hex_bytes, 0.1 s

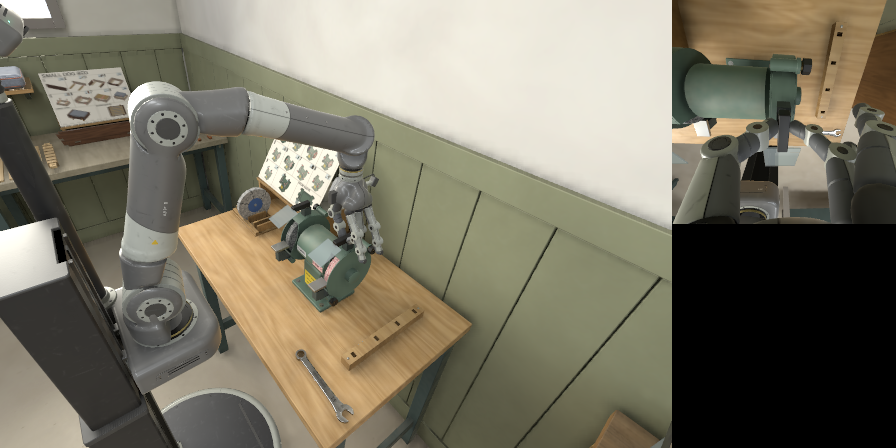R 61 573 747, 1 100 -4, 63 -4 -78, 12, tips 0 -19 175, 30 98 175, 0 17 178, -30 98 175. Base. Camera 882, 3 58 81, 100 -5 0

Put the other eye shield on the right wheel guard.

7FF8007ED800800800E278007EA801800800800800818802800800800800800800
